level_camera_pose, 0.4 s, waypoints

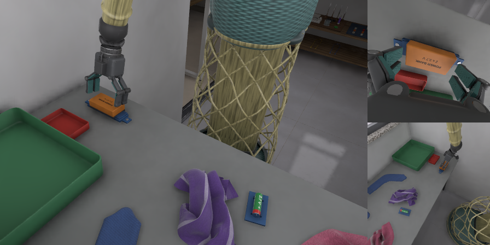R -221 573 808, -15 96 -23, 84 0 -54, 112. Camera 626, 4 63 77, 100 -6 0
R445643452485596477584500446112

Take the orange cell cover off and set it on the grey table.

R445649452486596478585501447112
